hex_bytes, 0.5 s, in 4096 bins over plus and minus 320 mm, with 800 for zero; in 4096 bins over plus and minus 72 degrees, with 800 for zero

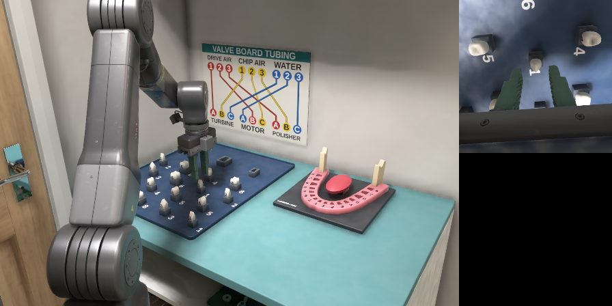R -103 525 1087, 0 100 0, 61 0 79, 32. Base. Camera 595, -1 40 92, 100 4 0

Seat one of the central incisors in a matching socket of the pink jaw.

8008038B0800800800B56800800800
